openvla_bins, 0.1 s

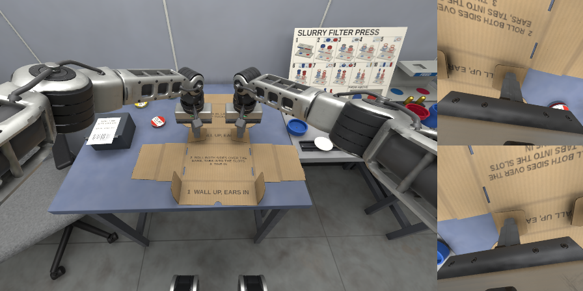R 77 -42 658, 0 62 78, -100 0 0, 0. L -77 -42 658, 0 62 79, -100 1 -1, 0. Base. Head 0 52. Camera 518, 0 -62 -79

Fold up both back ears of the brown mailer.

132 124 122 128 128 128 1 124 124 123 128 128 128 0 128 128 128 128 128
